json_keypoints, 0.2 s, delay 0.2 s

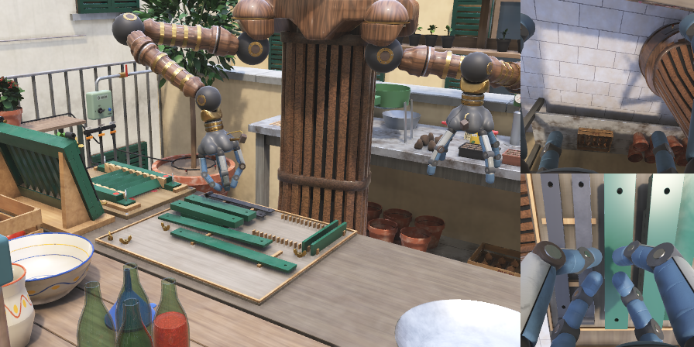R 475 -170 115, 6 24 -97, 52 -83 -17, 26, tips 0 -22 179, 22 0 179, 0 23 179, -22 0 179. L 396 550 243, 0 0 -100, 63 -77 -1, 195, tips 0 110 179, 110 0 179, 0 -110 179, -110 0 179. Base. Camera 2085 582 728, -89 -35 -31, -37 93 1
{"right": {"points": [467.1, -198.7, 230.9, 462.9, -151.1, 118.5, 486.7, -189.1, 110.7], "thumb": [0.0, -22.4, 178.7], "index": [22.4, -0.3, 178.9], "middle": [-0.2, 22.7, 178.6], "ring": [-22.2, 0.4, 178.6]}, "left": {"points": [396.5, 549.3, 363.4, 464.2, 466.4, 242.8, 327.6, 632.9, 244.0], "thumb": [0.0, 109.7, 178.8], "index": [109.8, 0.0, 178.8], "middle": [0.0, -109.7, 178.8], "ring": [-109.8, 0.0, 178.8]}, "base": [0.0, 0.0, 0.000]}

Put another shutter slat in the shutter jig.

{"right": {"points": [492.1, -73.8, 230.3, 485.4, -35.1, 114.7, 509.0, -73.5, 109.3], "thumb": [0.0, -22.5, 178.7], "index": [22.4, -0.2, 179.0], "middle": [0.0, 22.2, 178.7], "ring": [-21.9, 0.0, 178.6]}, "left": {"points": [395.9, 549.8, 363.5, 463.8, 466.8, 243.1, 327.2, 633.3, 243.9]}}
